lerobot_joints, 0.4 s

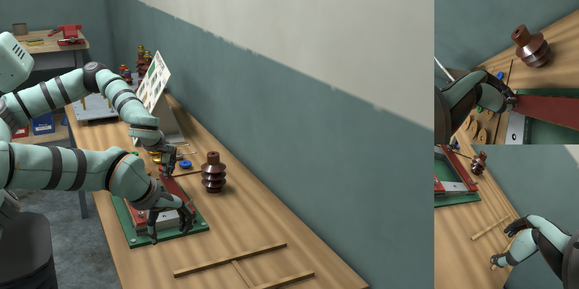R joints 48 136 -37 127 132 -37 14, 448 -372 951, 0 0 -100, 97 26 0, 53, tips 12 7 104, 18 72 105, 3 72 105. L joints 122 35 -95 93 -142 120 -94, 565 43 877, -2 4 -100, -71 -71 -1, 9, tips 14 -27 105, 18 -47 105, 3 -50 106. Torso joints 123. Base. Camera 250 -1147 1493, 34 85 -40, 93 -37 -2
{"right_j1.pos": 48.1, "right_j2.pos": 136.4, "right_j3.pos": -37.1, "right_j4.pos": 127.0, "right_j5.pos": 132.1, "right_j6.pos": -36.6, "right_j7.pos": 13.7, "right_grip.pos": 66, "right_thumb_x.pos": 12.5, "right_thumb_y.pos": 6.8, "right_thumb_z.pos": 104.3, "right_index_x.pos": 17.7, "right_index_y.pos": 72.3, "right_index_z.pos": 105.2, "right_middle_x.pos": 3.0, "right_middle_y.pos": 72.2, "right_middle_z.pos": 104.9, "left_j1.pos": 122.3, "left_j2.pos": 34.6, "left_j3.pos": -94.7, "left_j4.pos": 93.5, "left_j5.pos": -142.3, "left_j6.pos": 120.1, "left_j7.pos": -94.3, "left_grip.pos": 11, "left_thumb_x.pos": 13.7, "left_thumb_y.pos": -26.6, "left_thumb_z.pos": 105.1, "left_index_x.pos": 17.9, "left_index_y.pos": -46.9, "left_index_z.pos": 105.4, "left_middle_x.pos": 3.4, "left_middle_y.pos": -49.9, "left_middle_z.pos": 106.3, "t1.pos": 123.0, "forward.pos": 0.0, "left.pos": 0.0, "turn_left.pos": 0.0}

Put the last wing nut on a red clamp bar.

{"right_j1.pos": 48.0, "right_j2.pos": 136.3, "right_j3.pos": -37.0, "right_j4.pos": 126.9, "right_j5.pos": 132.0, "right_j6.pos": -36.6, "right_j7.pos": 13.7, "right_grip.pos": 65, "right_thumb_x.pos": 12.6, "right_thumb_y.pos": 6.6, "right_thumb_z.pos": 104.2, "right_index_x.pos": 17.7, "right_index_y.pos": 72.5, "right_index_z.pos": 105.1, "right_middle_x.pos": 3.0, "right_middle_y.pos": 72.4, "right_middle_z.pos": 104.9, "left_j1.pos": 121.8, "left_j2.pos": 34.3, "left_j3.pos": -94.9, "left_j4.pos": 93.3, "left_j5.pos": -142.5, "left_j6.pos": 119.7, "left_j7.pos": -93.9, "left_grip.pos": 0, "left_thumb_x.pos": 13.5, "left_thumb_y.pos": -27.8, "left_thumb_z.pos": 104.6, "left_index_x.pos": 17.9, "left_index_y.pos": -46.3, "left_index_z.pos": 105.8, "left_middle_x.pos": 3.4, "left_middle_y.pos": -48.0, "left_middle_z.pos": 105.8, "t1.pos": 123.0, "forward.pos": 0.1, "left.pos": 0.0, "turn_left.pos": 0.0}
